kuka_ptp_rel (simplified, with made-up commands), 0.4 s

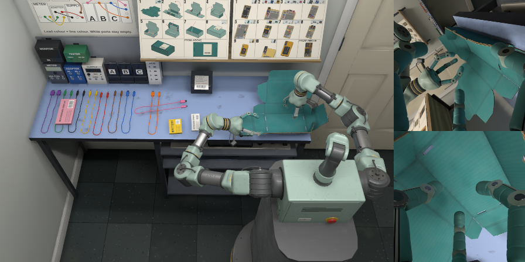R joints 79 9 -65 77 123 -138 0, 567 -26 896, 5 0 -100, -40 91 -2, 52, tips 0 -35 146, 29 17 146, -29 17 146. L joints 31 56 -30 105 -78 73 96, 454 176 898, 10 -94 -34, -3 34 -94, 95, tips 0 55 146, 48 -27 147, -48 -28 147. Torso joints 283. Base. Camera -622 443 2421, 57 1 -82, 1 -100 -1

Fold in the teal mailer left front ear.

R: PTP_REL {A1 -0.61, A2 -0.09, A3 0.42, A4 0.14, A5 -0.67, A6 0.02, A7 -3.03}
R: GRIP(52.8)
L: PTP_REL {A1 -0.14, A2 0.12, A3 0.10, A4 0.10, A5 0.09, A6 -0.02, A7 -0.04}
L: GRIP(94.2)
